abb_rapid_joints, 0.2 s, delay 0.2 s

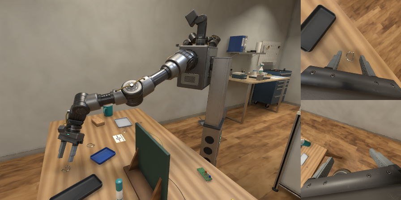R joints 8 112 22 140 -65 7 -34, 416 -415 1305, 61 9 -79, 12 -99 -2, 110. L joints 30 61 -11 39 -57 -53 -52, 387 846 917, -7 47 -88, 99 16 0, 55. Torso joints 863. Base. Camera -260 1164 1397, 50 -81 -30, -85 -52 2
T_ROB_R: MoveAbsJ [7.9,111.6,22.2,140.5,-65.2,7.2,-33.6], vmax, fine, tool0;
T_ROB_R: g_MoveTo 110.0;
T_ROB_L: MoveAbsJ [29.5,61.3,-10.6,39.4,-56.7,-53.3,-51.7], vmax, fine, tool0;
T_ROB_L: g_MoveTo 54.6;
Set_torso [863.0];
Set_base [0.0,0.0,0.0];

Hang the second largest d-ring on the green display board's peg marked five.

T_ROB_R: MoveAbsJ [7.9,111.5,22.2,140.4,-65.2,7.2,-33.7], vmax, fine, tool0;
T_ROB_L: MoveAbsJ [31.6,58.7,-13.6,32.3,-48.4,-50.8,-58.1], vmax, fine, tool0;
